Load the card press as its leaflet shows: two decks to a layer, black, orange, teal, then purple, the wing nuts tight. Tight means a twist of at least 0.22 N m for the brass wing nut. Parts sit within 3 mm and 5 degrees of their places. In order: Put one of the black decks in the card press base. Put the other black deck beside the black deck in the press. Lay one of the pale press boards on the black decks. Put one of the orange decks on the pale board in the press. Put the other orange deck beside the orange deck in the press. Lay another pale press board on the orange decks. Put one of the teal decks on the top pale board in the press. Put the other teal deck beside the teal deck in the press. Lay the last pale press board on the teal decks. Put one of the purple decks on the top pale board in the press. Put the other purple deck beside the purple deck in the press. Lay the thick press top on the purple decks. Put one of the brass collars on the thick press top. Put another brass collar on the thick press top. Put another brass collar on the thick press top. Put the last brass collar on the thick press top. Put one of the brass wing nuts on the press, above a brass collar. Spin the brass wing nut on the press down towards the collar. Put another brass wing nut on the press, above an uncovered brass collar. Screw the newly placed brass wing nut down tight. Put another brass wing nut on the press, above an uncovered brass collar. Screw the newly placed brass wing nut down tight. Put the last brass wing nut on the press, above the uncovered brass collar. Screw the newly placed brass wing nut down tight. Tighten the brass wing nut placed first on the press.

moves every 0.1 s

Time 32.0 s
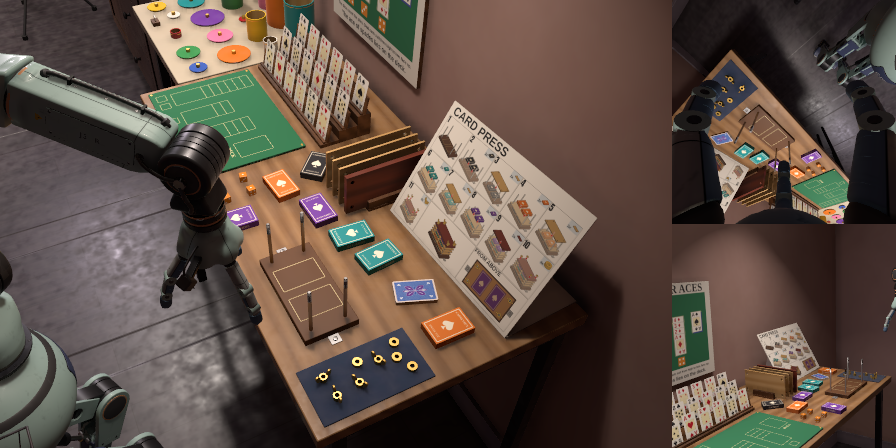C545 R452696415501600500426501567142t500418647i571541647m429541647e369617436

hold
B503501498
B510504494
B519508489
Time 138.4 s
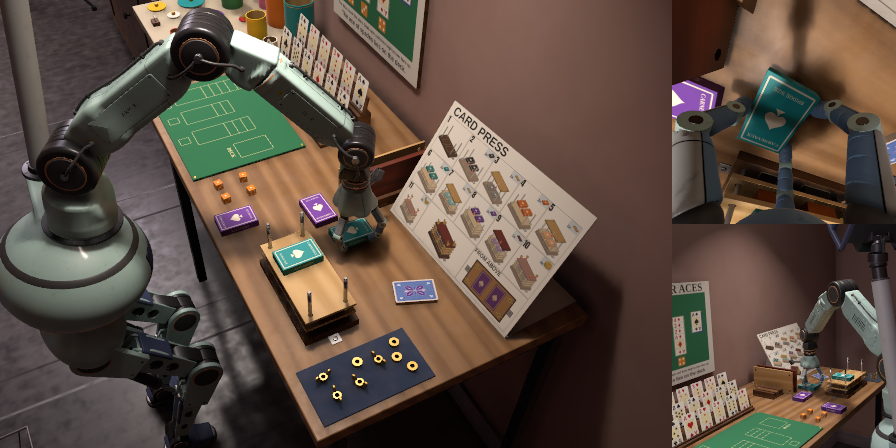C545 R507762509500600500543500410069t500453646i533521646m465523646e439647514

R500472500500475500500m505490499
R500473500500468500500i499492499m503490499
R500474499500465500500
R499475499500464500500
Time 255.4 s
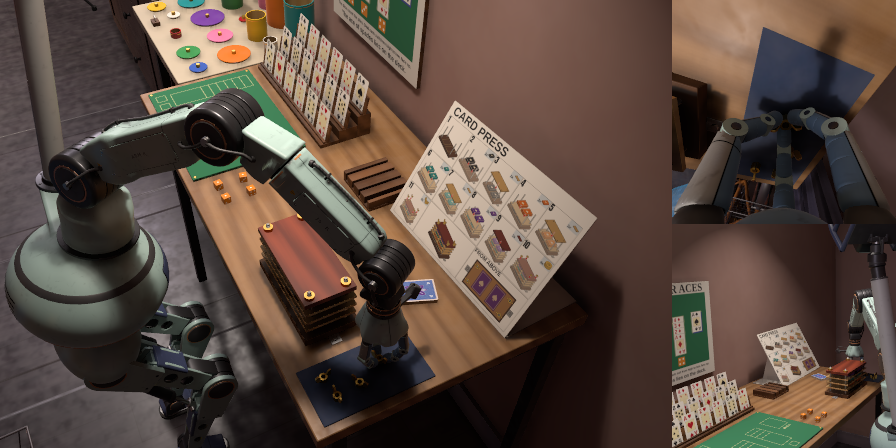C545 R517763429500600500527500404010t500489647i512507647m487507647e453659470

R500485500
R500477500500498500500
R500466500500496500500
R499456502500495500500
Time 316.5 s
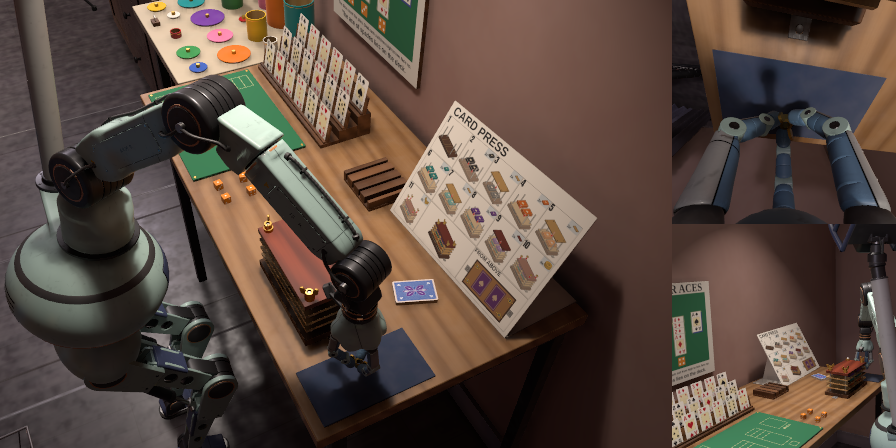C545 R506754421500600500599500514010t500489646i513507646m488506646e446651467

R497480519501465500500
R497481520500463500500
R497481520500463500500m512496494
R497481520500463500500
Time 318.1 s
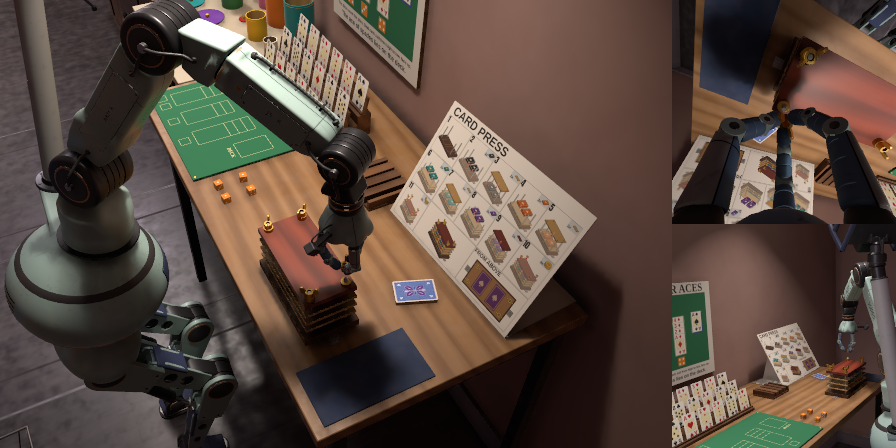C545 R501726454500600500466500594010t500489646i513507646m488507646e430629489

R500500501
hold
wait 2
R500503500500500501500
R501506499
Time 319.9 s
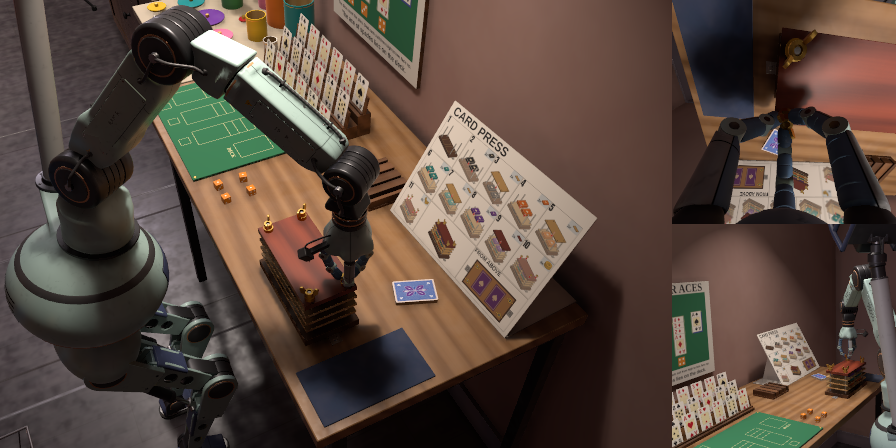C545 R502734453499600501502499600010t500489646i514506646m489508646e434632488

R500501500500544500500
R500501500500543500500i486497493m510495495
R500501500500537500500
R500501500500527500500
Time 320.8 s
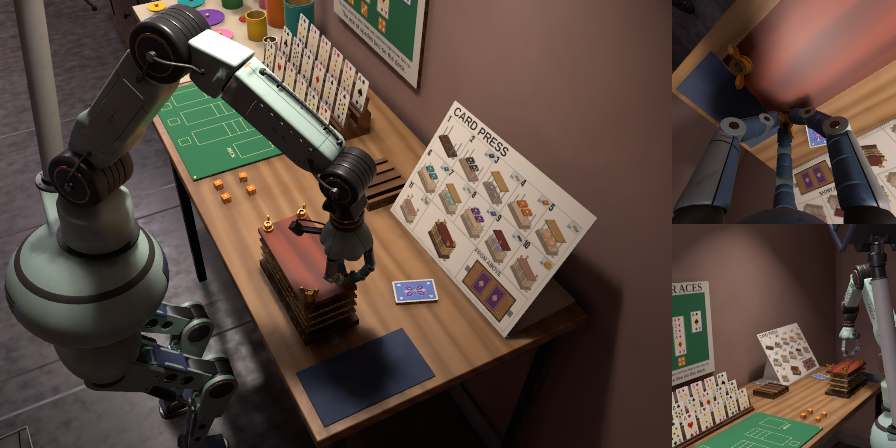C545 R501734453500600502564499577010t500489646i514506646m489507646e433632487

R501495500t500503499i493499498m505497498
R501489500499500500500t500499500i499500500m501500500
R501485500t500498500i502501500m499501500
R501485502499500500500t500496500i503502499m496503500
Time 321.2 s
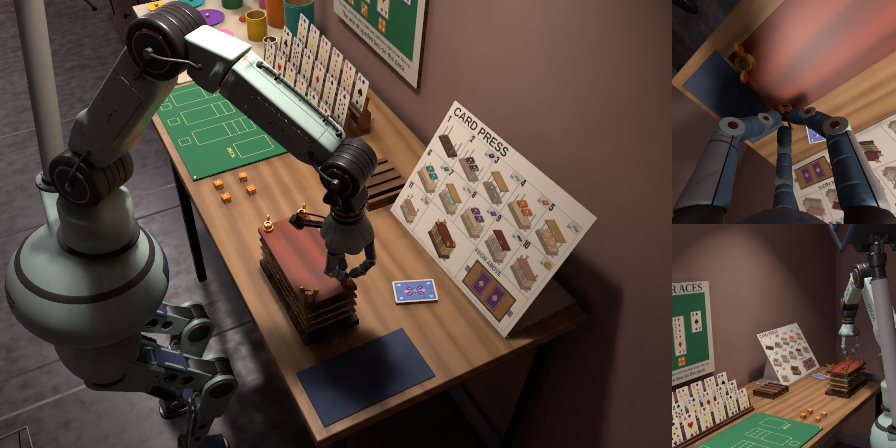C545 R502730453500600501564499576012t500487646i514507646m488507646e432631488

R504492509499503500500t500488500i509506500m490506500
R508498517499505500500t500489500
R511500521500502500500t500492500m493503500
R510501520500497500500
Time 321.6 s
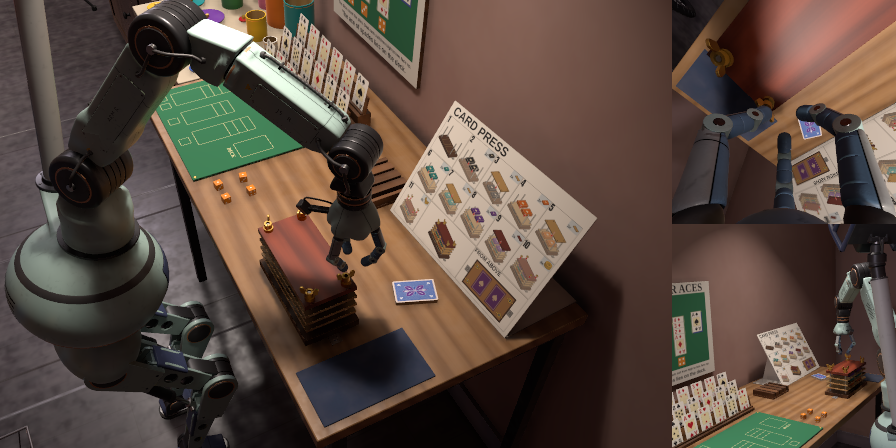C545 R505728460500600500567500574033t500475646i522512646m479512646e432631491

R506507512
R503511504
R508509497
R514504492t500499500
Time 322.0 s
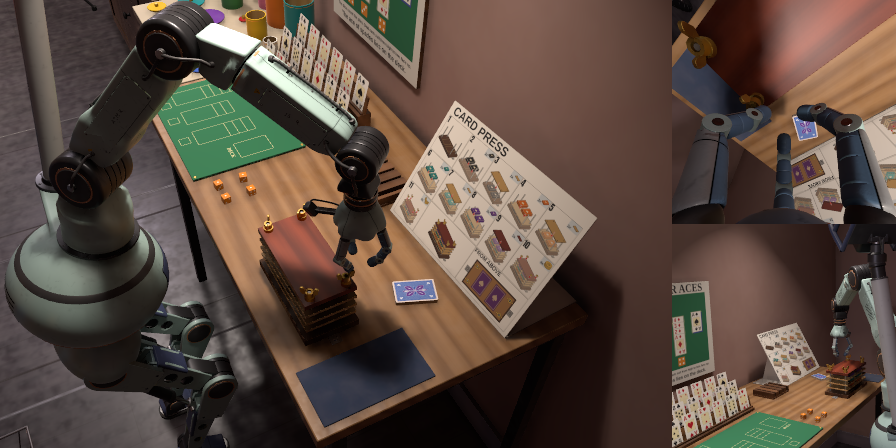C545 R508732462500600500566500576035t500475646i522512646m478513646e434632491

R510501485
R502501479t500499501m499500501
R490501481t500498501
R482501487t500496502
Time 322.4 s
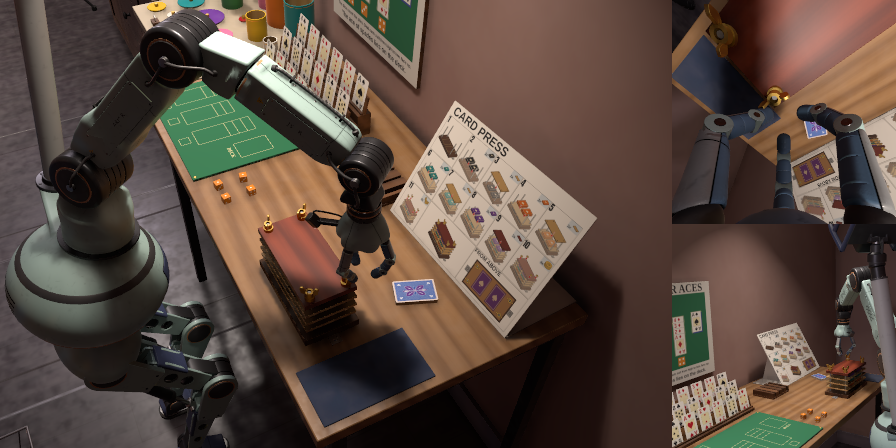C545 R508732455500600500565500576034t500478645i522512646m477513647e436634488

R479500499t500495502
R481500509t500494502
R489500518
R499500521
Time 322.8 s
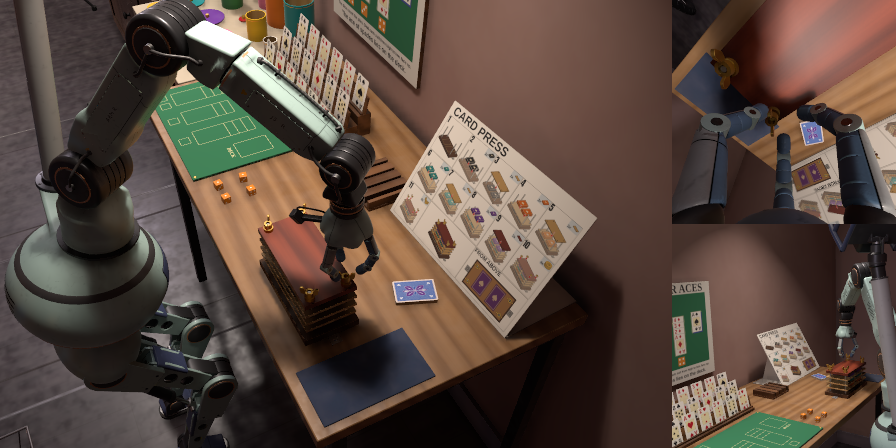C545 R502732459500600500565500576038t500470648i522513646m477513647e431630491

R509500518
R517500512t500503499
R520501500
R520501490t500507498
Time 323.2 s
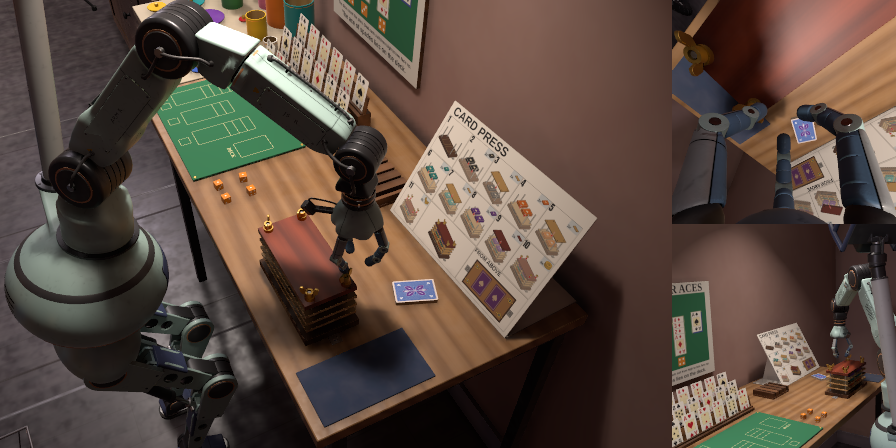C545 R508732463500600500566500575038t500471647i522513646m477513647e434632492

R515500480t500506498
R504501476t500504499
R490501480
R482501488
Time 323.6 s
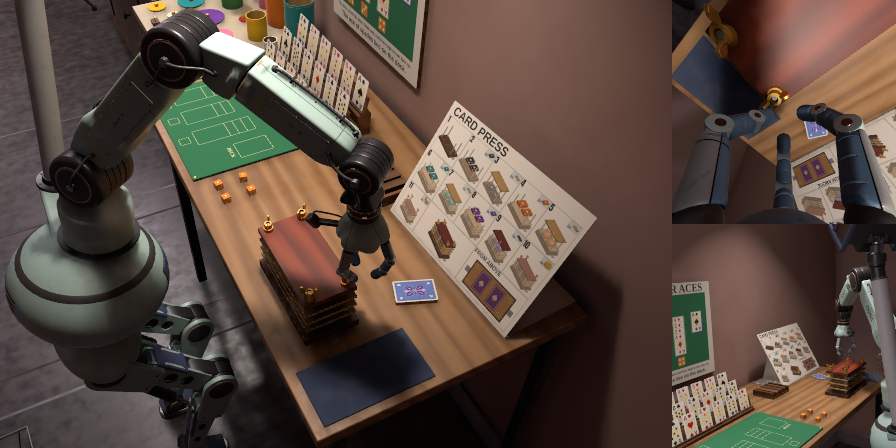C545 R508732455500600500566500576033t500479645i522513646m477513647e436634488

R479501500t500496502
R481501509t500494502
R489500518t500494502
R499499522
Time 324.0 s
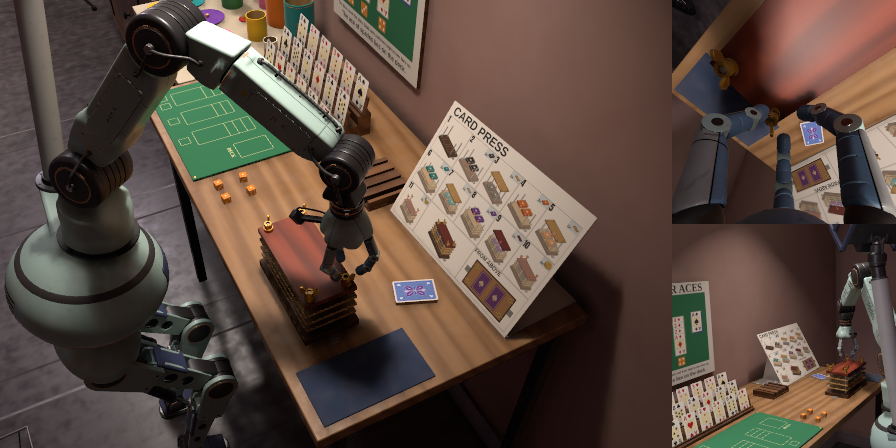C545 R502732459500600500565500576038t500471648i522513646m477513647e431630490

R510500518
R518500511t500502499
R521501500t500504499
R519501490t500506498
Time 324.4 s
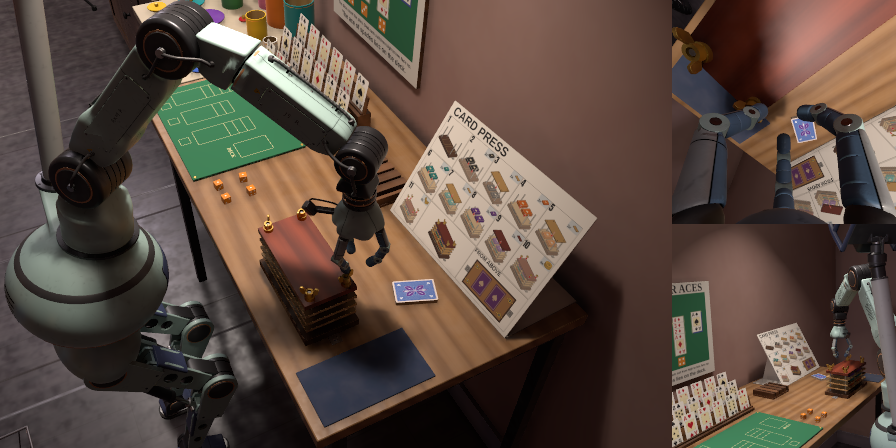C545 R508732463500600500566500575038t500471647i522513646m477513647e435632492

R513501480
R503501476t500503499
R490501480
R481500488t500497501
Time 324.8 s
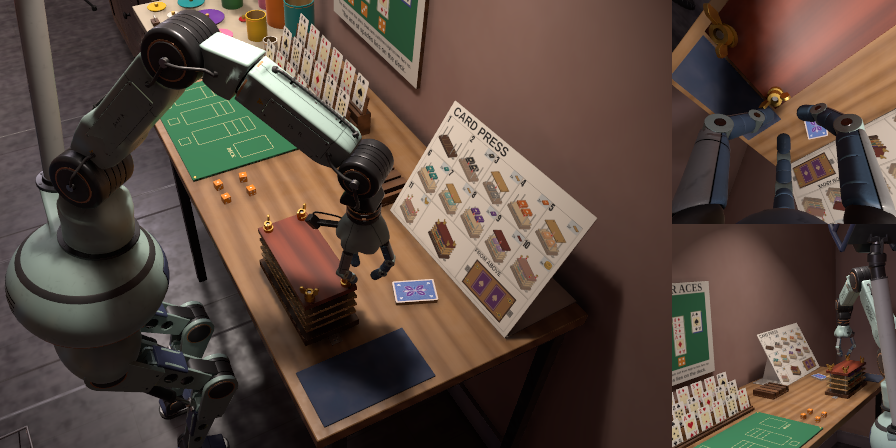C545 R508733455500600500565500576033t500478645i522513646m477513647e436634488

R479500500t500496502
R481501510t500495502
R490501518t500495501
R500500522t500497501
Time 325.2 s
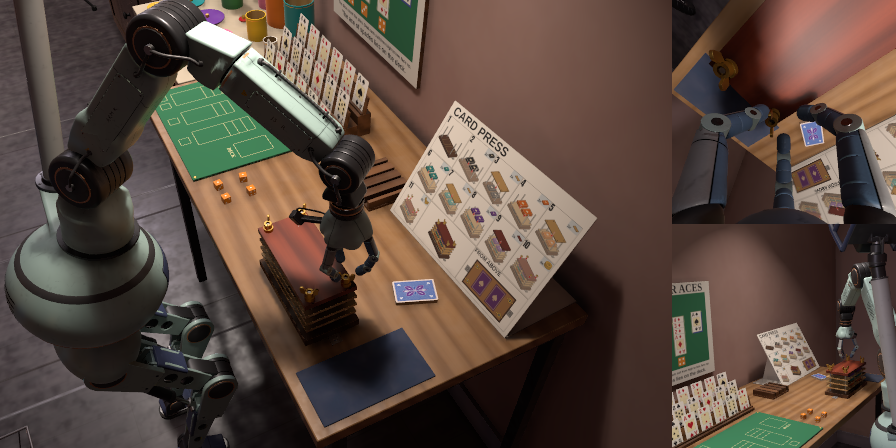C545 R502733459500600500565500576038t500471647i522513646m477513647e431630490

R511500518
R518500511t500502499
R520500499t500504499
R519500489t500506498
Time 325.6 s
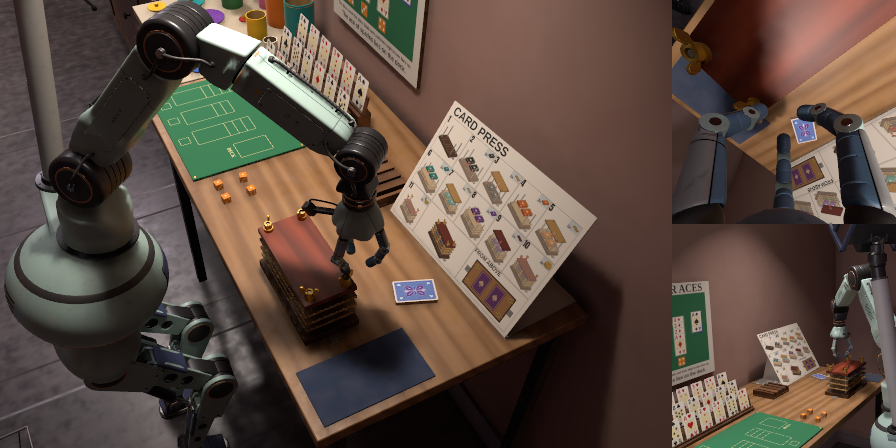C545 R508732462500600500566500575038t500471647i522513646m477513647e435633491

R513500479t500505499
R503501477t500504499
R490501481
R481501488t500497501
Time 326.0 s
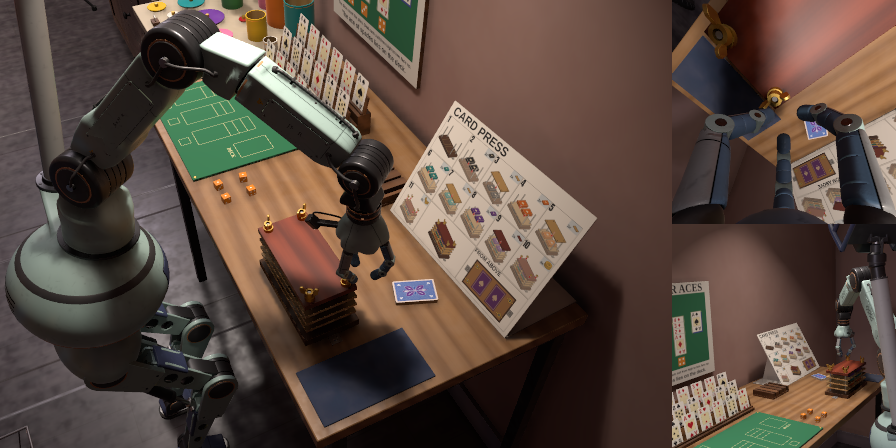C545 R508733455500600500566500576033t500479645i522513646m477513647e436634488

R479501500t500495501
R482501508t500494502
R489502503t500494502
R496503494t500496501
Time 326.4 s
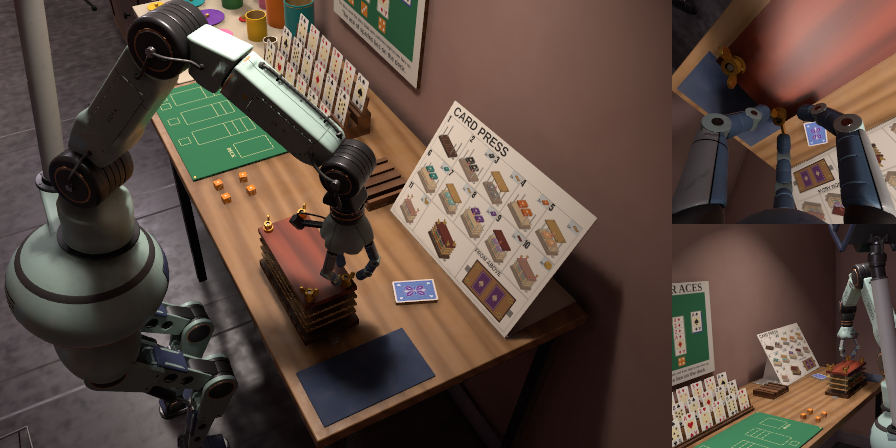C545 R502733455500600500565500576037t500473647i522513646m477513647e432631489

R499503493
Rt500501500
R500500499
R500500500
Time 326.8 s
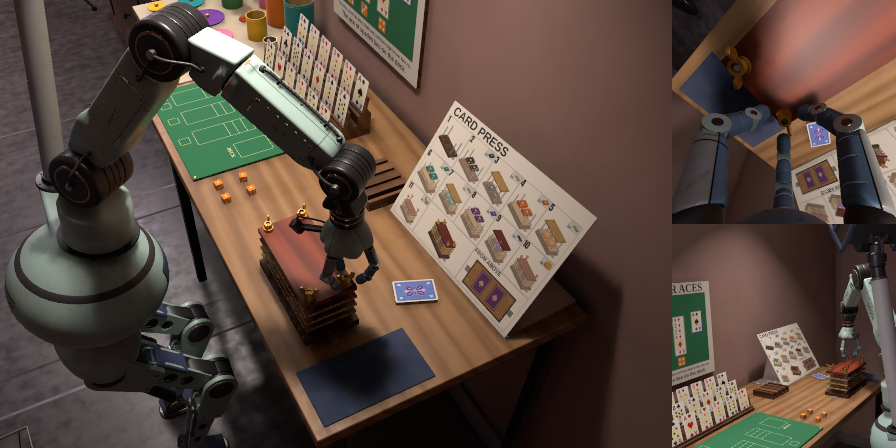C545 R502734454500600500565500576036t500474647i522513646m477513647e433631488

hold
hold
R500500500500494500500t500506500i496498500m505497500
R500501500500488500500
R500502500500486500500t500506500i496498500m505497500
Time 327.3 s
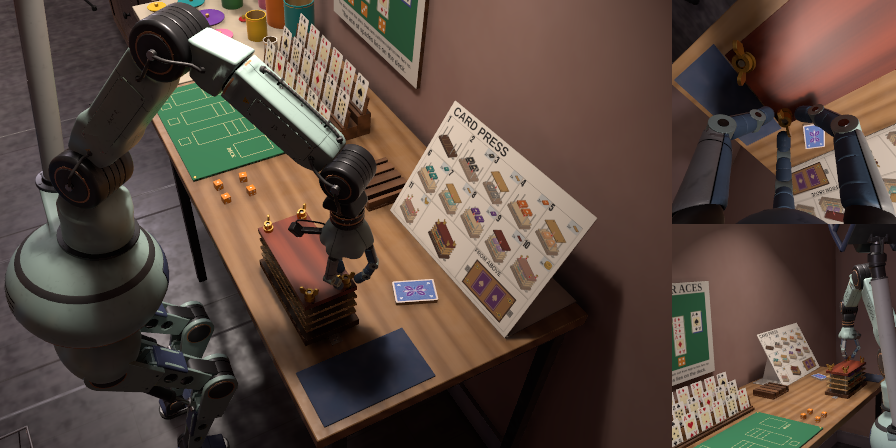C545 R502734454500600500556500583028t500479647i519511647m481510647e433632488

R500502500500488500500t500506500i496498500m506497500
R500501500500493500500t500506500i496498500m502500500
Rt500506500i496498500
R500500500500499500500t500506500i496498500
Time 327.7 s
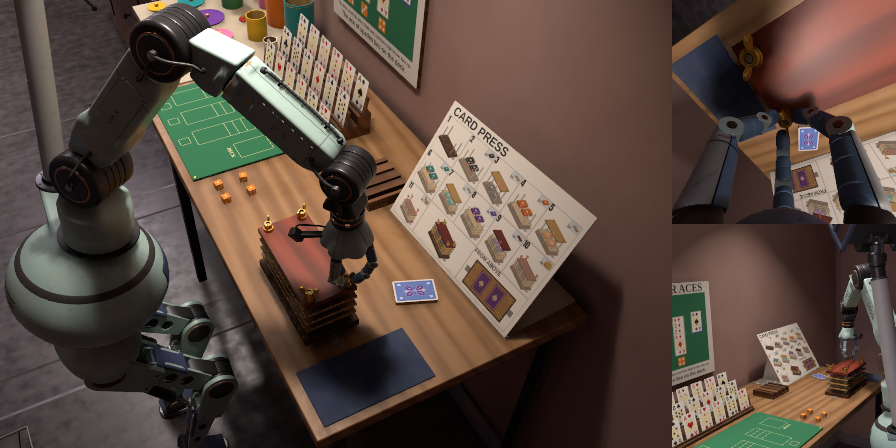C545 R502735454500600500549500587019t500486647i515509647m482509648e433632488

R500500500500501500500t500506500i496498500m501501499
R500500501500507500500t500501499i496497500
R500500501500516500500t500504498i497498498m506498498
R500501501500530500500t500507496i493496496m510495496
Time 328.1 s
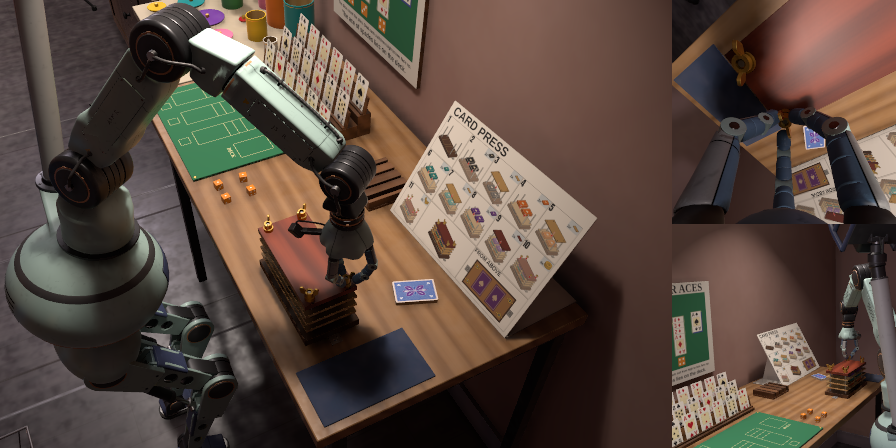C545 R502735454500600500563500577015t500487647i514507647m484509646e433632488

R500501500500542500500t500509496i492497496m509494496
R501500500500549500500t500509496i491497496m507496497
R501500501500553500500t500509496i489497495
R501500501500554500500t500510495i488496494m506496497
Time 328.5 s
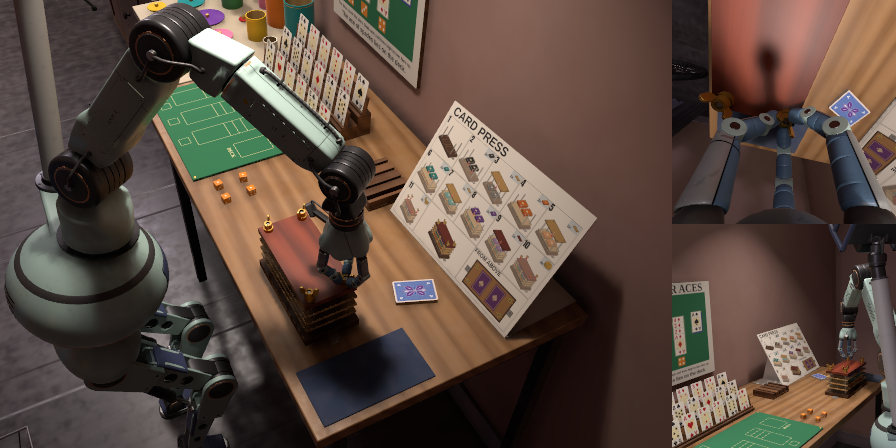C545 R501735454500600500599500515011t500488647i514506646m488507645e433632488

R502500500500553500500
R502500500500554500500
R502499500500554500500
R502499500500554500500
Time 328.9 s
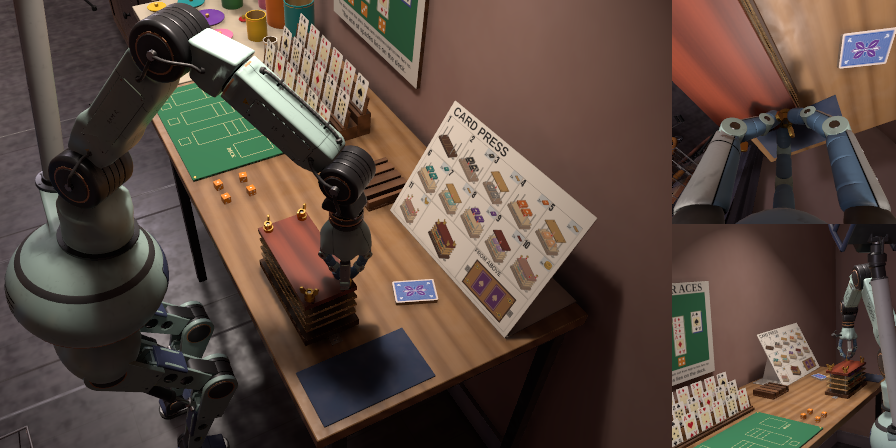C545 R501735454500600500580500440011t500488647i514505646m488507645e433632488

R502500499499554500500
R502499499499555500500
R502499499500554500500
R502500498500551500500i487498494m505496497
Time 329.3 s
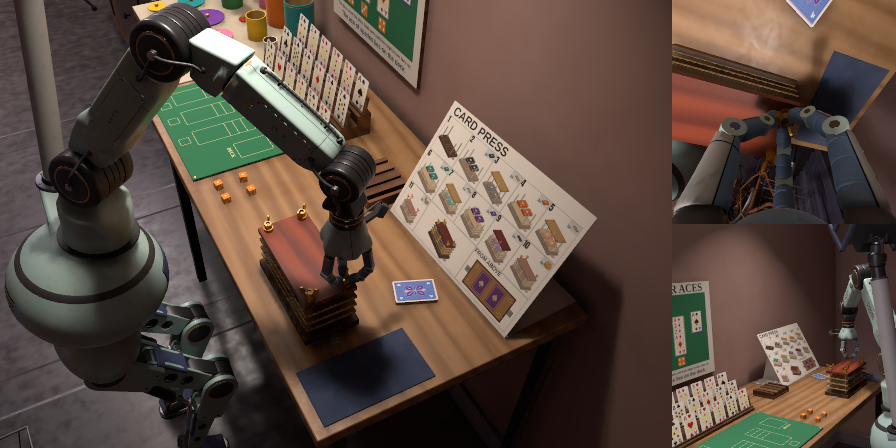C545 R501735454499600501512501401011t500488647i514505646m488507645e433632488

R502499498499548500500
R502499498499537500500
R501499498499524499500
R501499497500512499500
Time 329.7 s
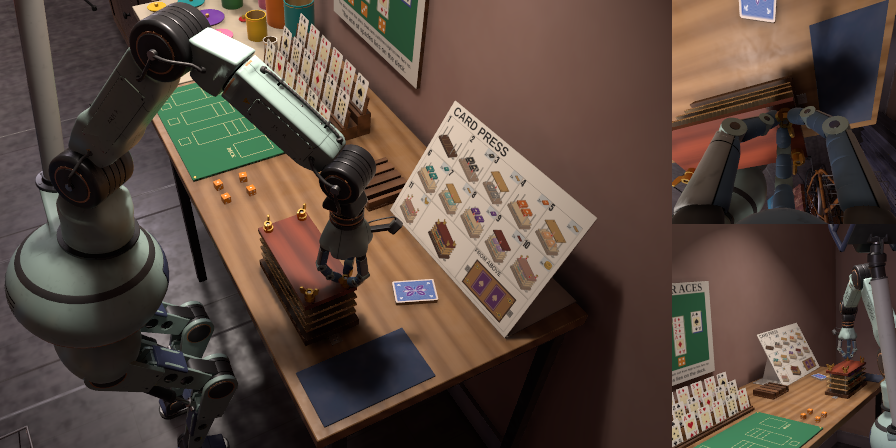C545 R501735454500600500466500406011t500488647i514506646m488506645e433632488

hold
hold
hold
hold
R501499497499506500500
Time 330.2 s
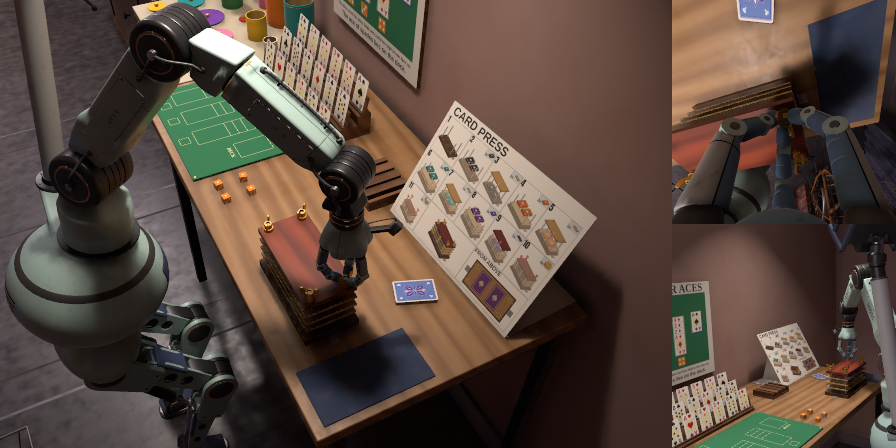C545 R501735454500600501464500407011t500488647i514506646m488506645e433632488

R501499497499514500500
R501499498499526500500
R501499497500537500500t501510495i487498494m504496497
R501499497500542500500
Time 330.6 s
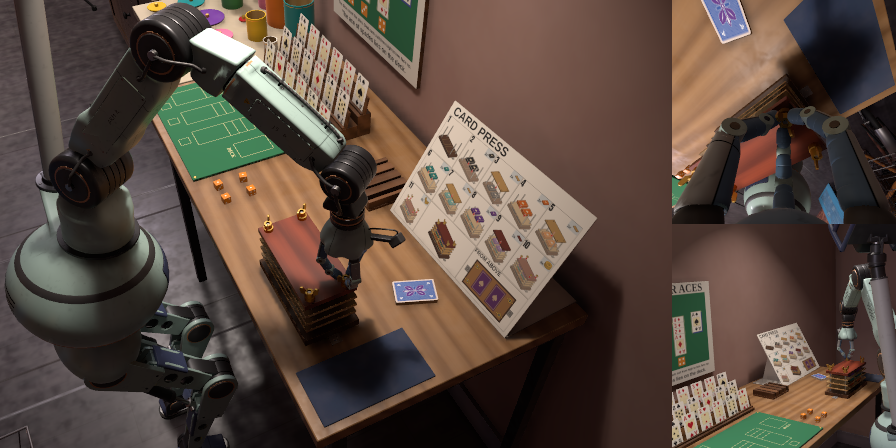C545 R502735454500600501428500430011t500488647i514506646m488506645e433632488

R500499497499541500500
R500499497499531500500
R500499497500520500500
R500499496500510500500i487495494m507498497
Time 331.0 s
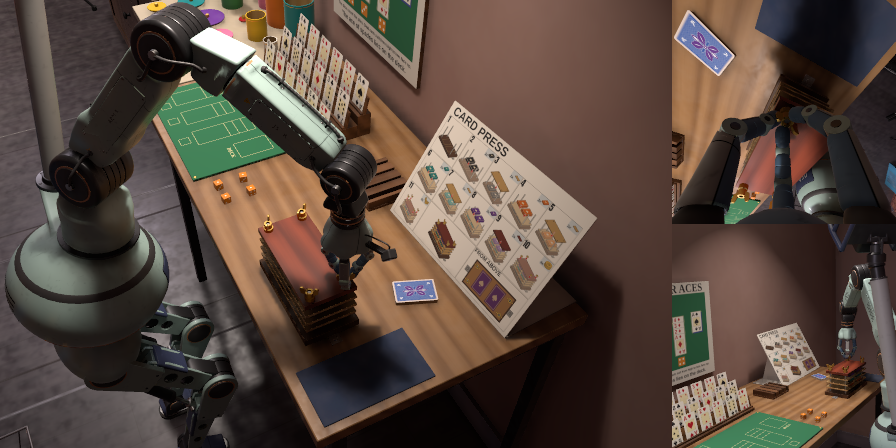C545 R502735455500600501407500463010t500488647i516506647m490504643e433632488

hold
hold
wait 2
R500500495499506500500
R500500495499512500500
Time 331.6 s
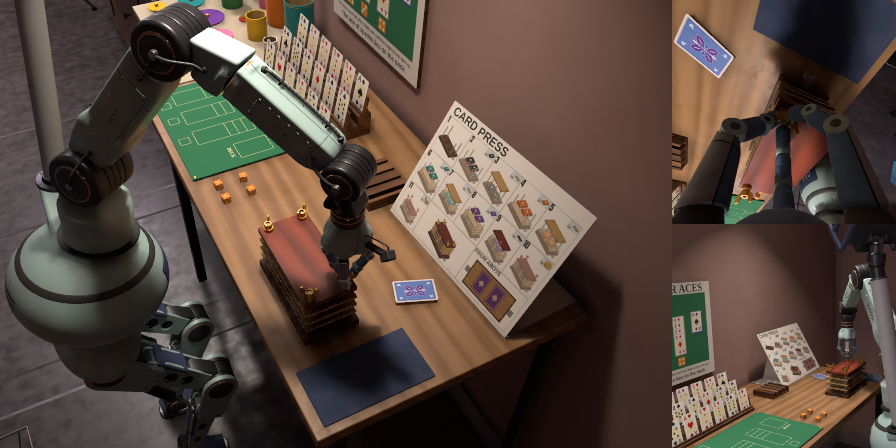C545 R502735455500600500406500467010t500488647i517505647m491504643e433632488

R500499495499518500500
R500499494500522500500
R500500494500520500500
R500500493499515500500
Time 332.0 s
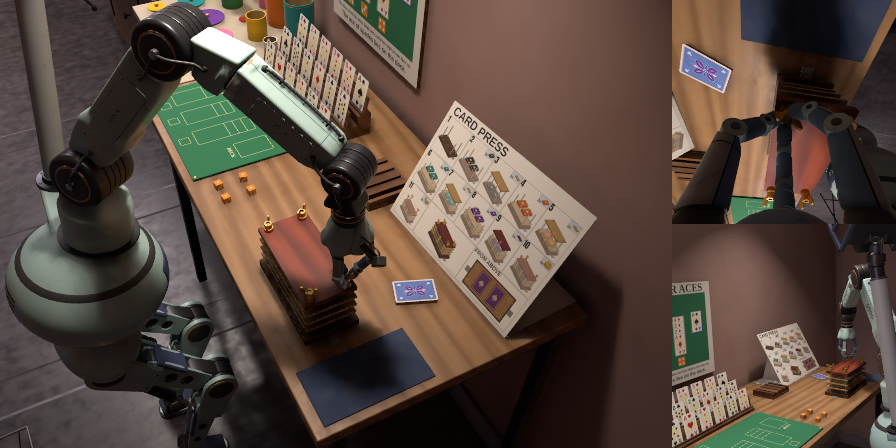C545 R502735456499600501400499493009t500490646i520504647m494504642e433632489

R499499492499509500500
hold
hold
R499499491500502499500
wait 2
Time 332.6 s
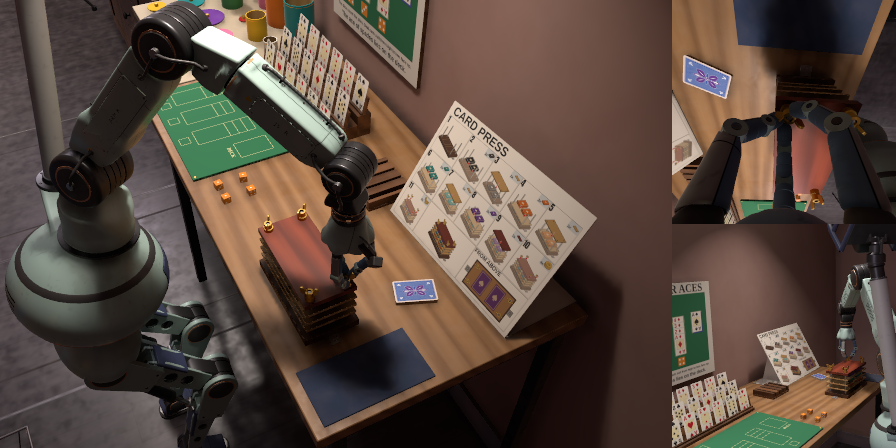C545 R502735456500600500400500499009t500491646i521503647m495504642e433632489

R498499491501495500500t500505497i485496493m499500500
R498499491501487500500t500496499i492500496m493504502
R499499491500484499500t500487501i501504499m486508505
R500498492500485499500t500485501i504506500m485509505
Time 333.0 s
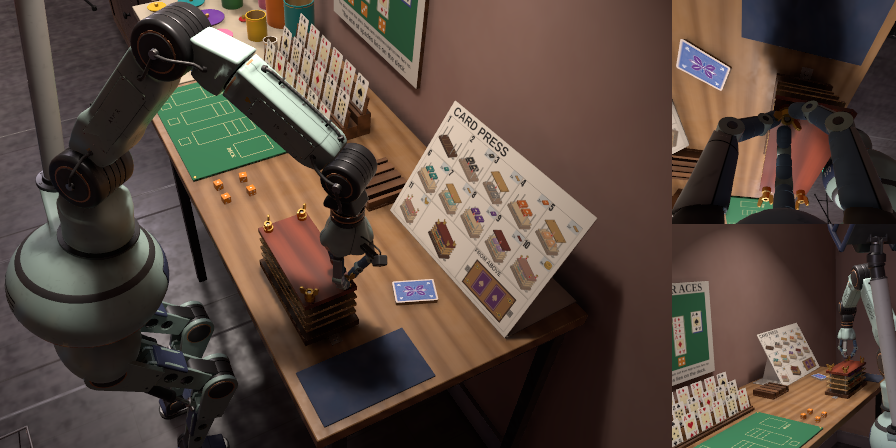C545 R501735455499600500401499483016t500486645i520504646m488507644e433632489

R501493493500490499500t500485502i505508501m489506503
R503487495500493499500t500486502i502508501
R501482499500487499500t500489501i499505500
R496482507500477500500t500498500
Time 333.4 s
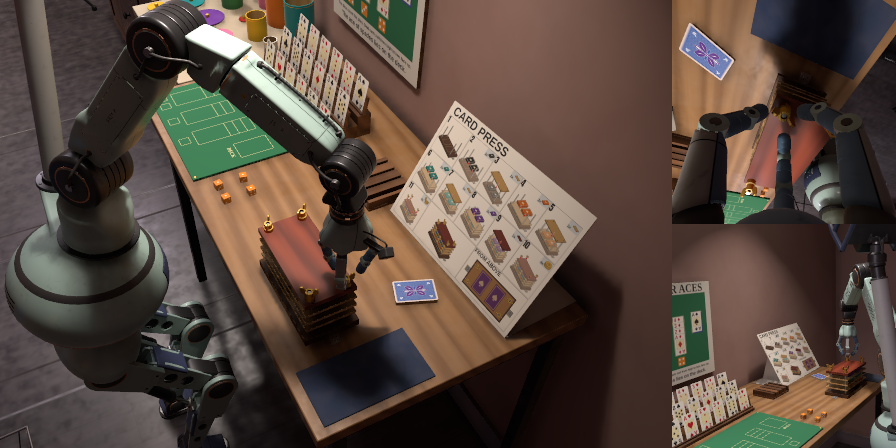C545 R501730454500600500406500466039t500470647i523513647m478513647e431630489

R493487514500464500500t500503500
R492494518500454500500t500505500
R491498520500449500500
R490499521500449500500
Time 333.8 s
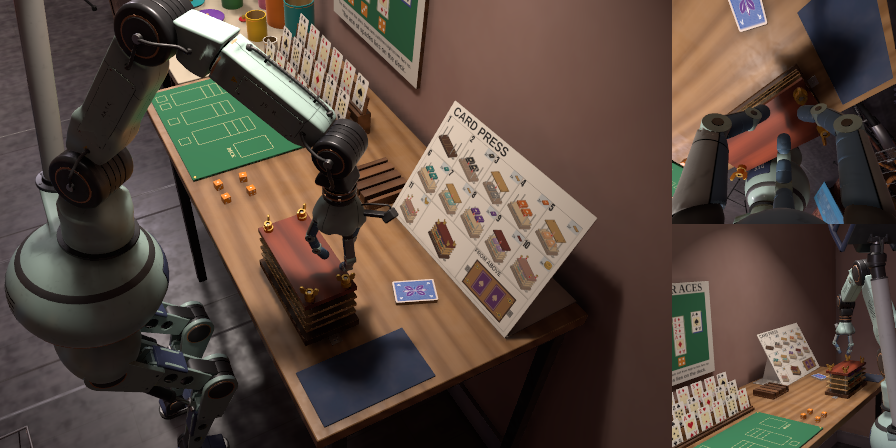C545 R498727461500600500445500417036t500474647i522513647m477513647e426627493

R490499522500448500500
R490500521501448500500
R490500521501448500500
R489500521501448500500
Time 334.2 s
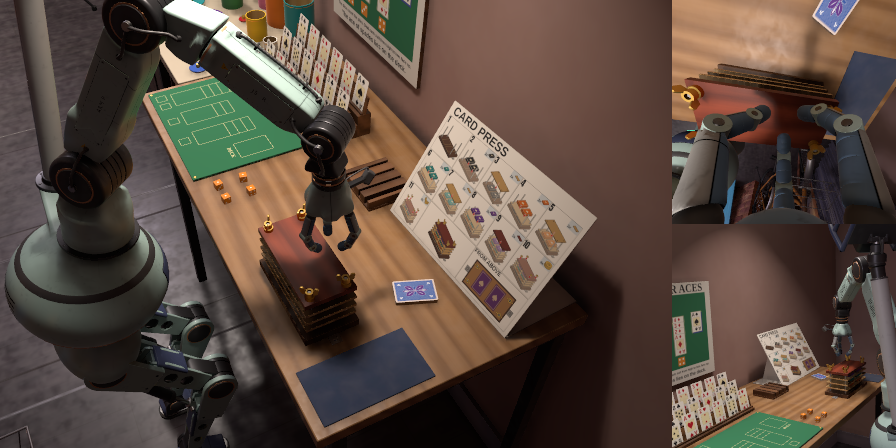C545 R493727471500600500520500402036t500474647i522513647m477513647e421624498

R490500522500448500500
R490500521500448500500
R490500521501448500500
R490500521501448500500
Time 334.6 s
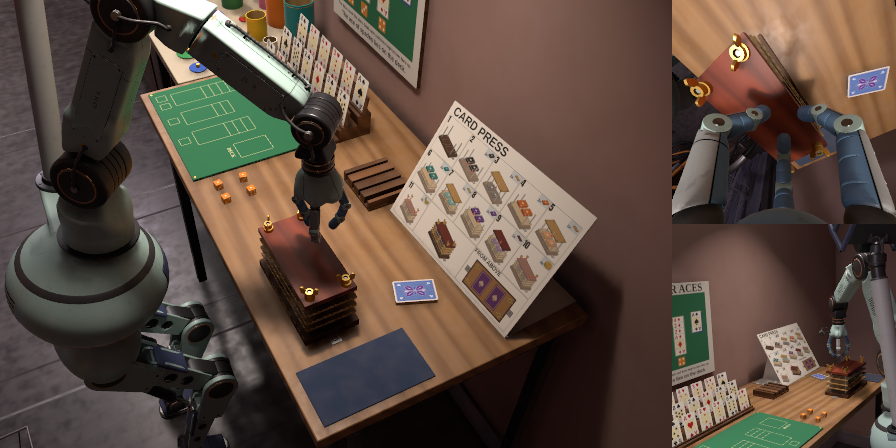C545 R489727480501600500583499445036t500474647i522513647m477513647e416621501

R490500521500448500500
R490499521500448500500
R489500522500448501500
R490500522500449501500
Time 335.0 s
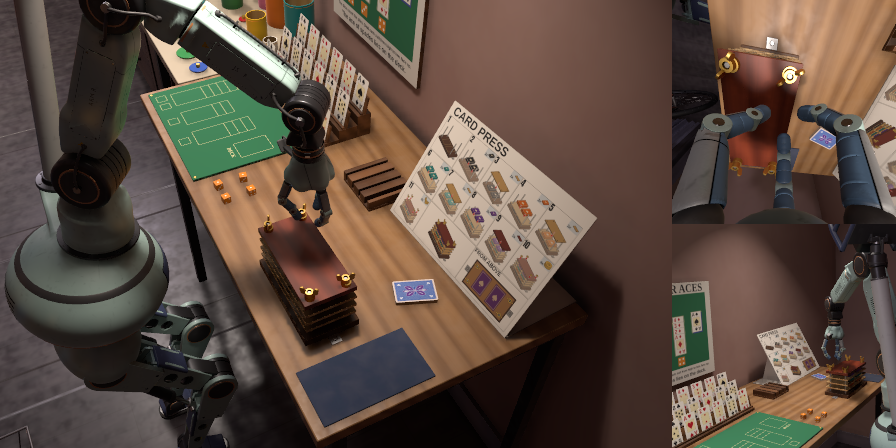C545 R484727490500600499598500520036t500474647i522513647m477513647e411619504

R491501520501455500500
R491503519501462500500
R493504515500475500500
R495503509500487500500
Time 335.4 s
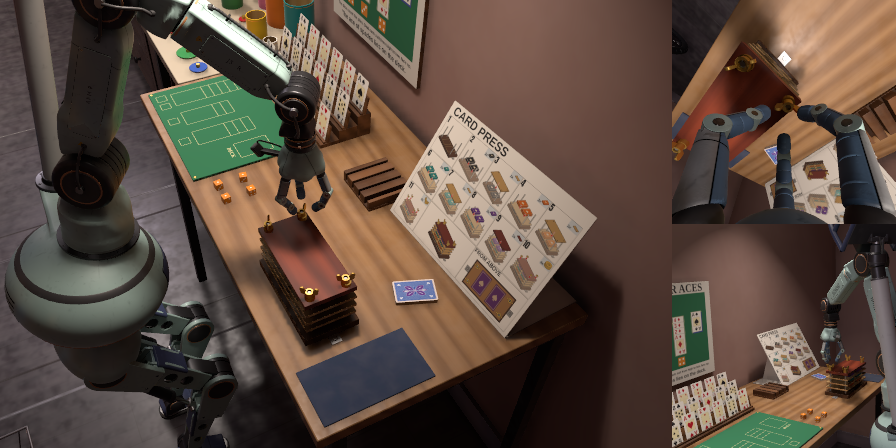C545 R480728498500600500572500569036t500474647i522513647m477513647e407618506

R498502504
hold
R500500500
hold
hold
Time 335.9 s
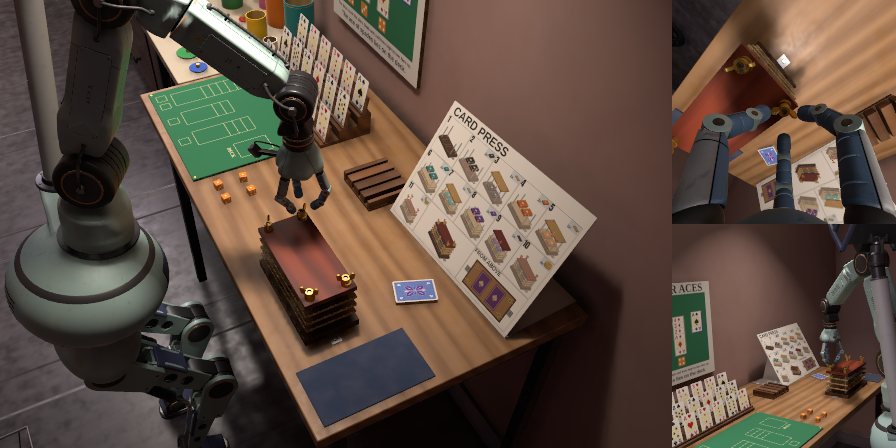C545 R480728499500600500570500572036t500474647i522513647m477513647e407618506

hold
R506501501
R513502503
R516502504
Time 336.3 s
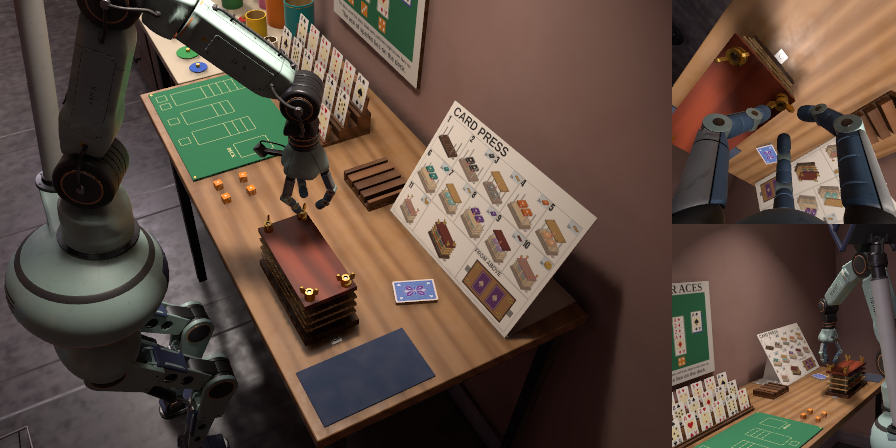C545 R483729499500600500570500572036t500474647i522513647m477513647e409619506

R514503503
R508507502
R501511500
R492509497
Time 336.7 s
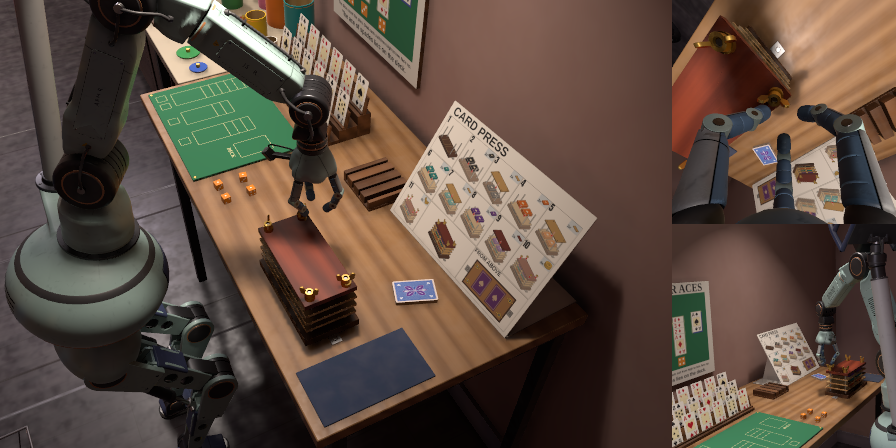C545 R486732500500600500570500572036t500474647i522513647m477513647e414620506

R485504496
R482501503
R485500513
R493500519
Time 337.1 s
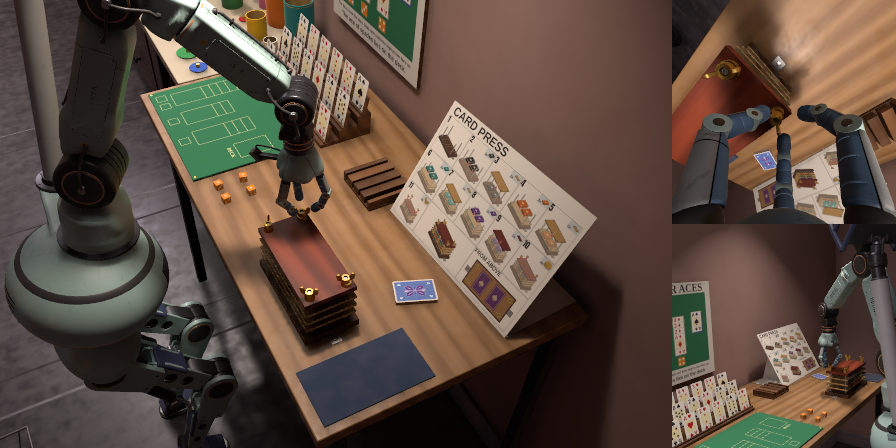C545 R479732502501600500570500572036t500473647i522513647m477513647e409619507

R503500520500500501500
R513500515t500501499
R520500508
R521500497
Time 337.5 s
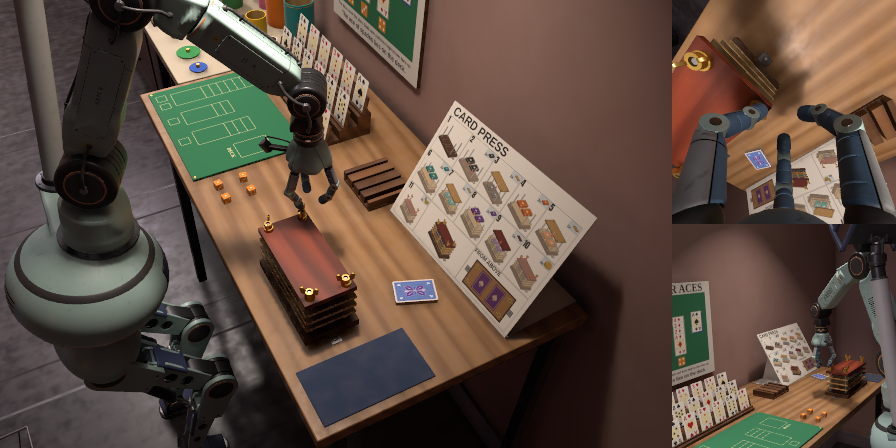C545 R485733508499600500570501572038t500470647i522513647m477513647e413620508

R517500487t500505498
R508501480t500505498
R500501478t500504499
R488501483
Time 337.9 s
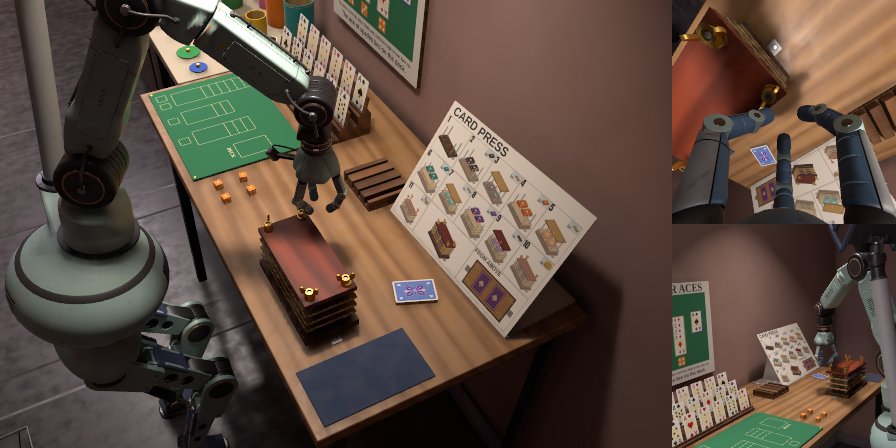C545 R487733500500600500570500572032t500479644i522513647m477513647e416621506

R481500491t500497502
R480500502t500494503
R483501509t500493503
R489503503t500493502
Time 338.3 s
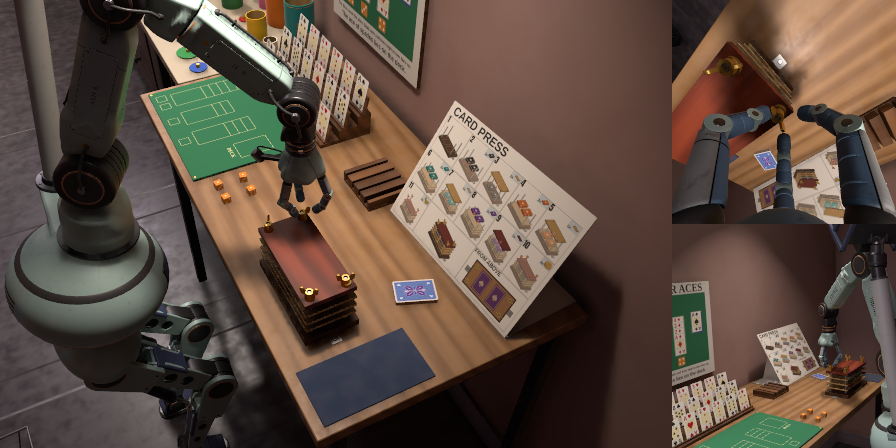C545 R480733501500600500569500572036t500474647i522513647m477513647e410619507

R495504493
R499502492t500499500
Rt500501500
R500500500t500502499
hold
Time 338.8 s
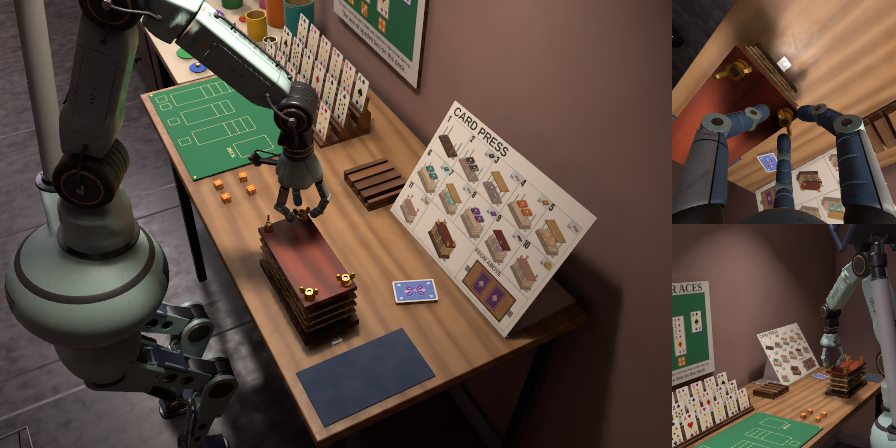C545 R479734499500600500569500572037t500473647i522513647m477513647e410619506

hold
R500501500500496500500t500505500i496497500m505497500
R500501500500492500500
R500502500500490500500t500505500i496497500m505497500
